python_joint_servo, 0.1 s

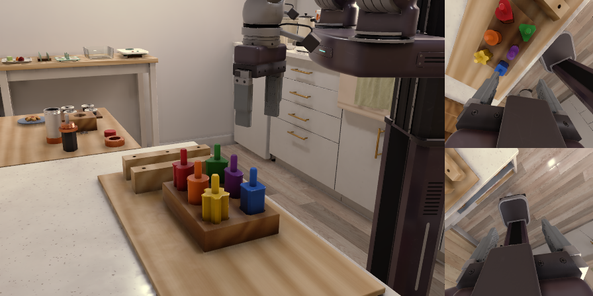R joints -22 9 21 135 0 16 22, 284 -98 241, 0 0 -100, 0 -100 0, 94. L joints 32 11 38 107 1 23 -72, 328 352 209, 1 -1 -100, -63 -77 0, 81. Torso joints 834. Base. Camera 406 1091 397, -2 -95 -32, -100 2 1
right.servo_j([-0.384, 0.156, 0.358, 2.348, -0.002, 0.282, 0.385])
right.gripper.move(0.094)
left.servo_j([0.553, 0.197, 0.671, 1.873, 0.021, 0.397, -1.259])
left.gripper.move(0.081)
torso.move(0.834)
base.move(0.000, 0.000, 0.000)

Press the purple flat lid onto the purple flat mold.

right.servo_j([-0.384, 0.156, 0.358, 2.347, -0.002, 0.281, 0.386])
left.servo_j([0.580, 0.153, 0.678, 1.921, 0.018, 0.392, -1.282])
left.gripper.move(0.094)
